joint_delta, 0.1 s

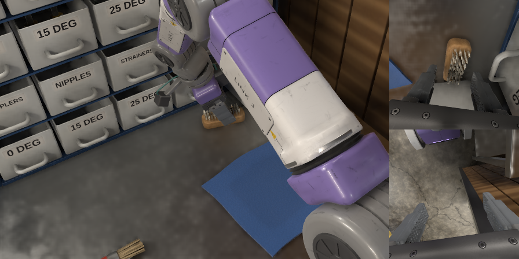R joints -41 34 -1 106 -18 54 52, 357 70 210, 0 0 -100, 0 100 0, 94. L joints 98 35 15 88 25 40 -126, 142 666 44, 42 0 -91, 26 96 13, 58. Torso joints 302. Camera -236 20 729, 30 64 -71, 87 -49 -7

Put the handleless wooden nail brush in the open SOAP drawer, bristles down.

L494518501497499480497500
